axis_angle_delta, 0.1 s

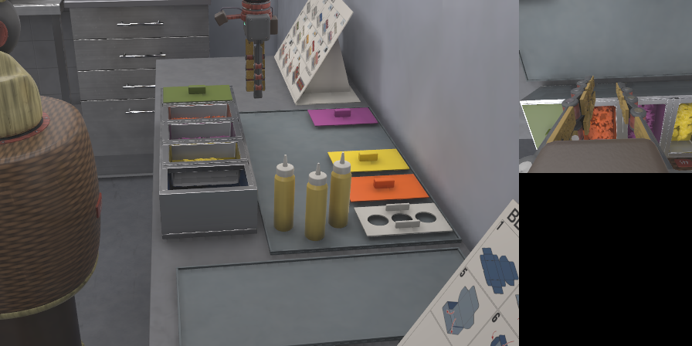R 547 291 171, 1 1 -100, 4 -100 -1, 34. Base. Camera 424 -1225 749, 8 88 -47, 100 -8 1

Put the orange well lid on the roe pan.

position: 4.4 -3.9 -1.0; rotation: -0.50 -0.87 -0.02 0.5
base: 0.0 0.0 0.0
